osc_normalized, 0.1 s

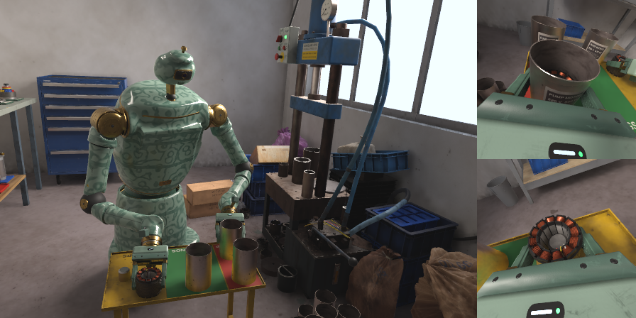R 616 -278 479, 76 -42 -49, -48 -88 0, 75. L 597 54 520, 81 -53 -27, -55 -84 0, 83. Base. Camera 1430 -612 1141, -74 61 -28, 62 78 5

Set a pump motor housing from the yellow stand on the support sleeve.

[0.000, 0.000, 0.000, 0.000, 0.000, 0.000, -0.86, 0.002, -0.002, 0.006, 0.002, 0.004, 0.000, -0.32, 0.000, 0.000, 0.000]
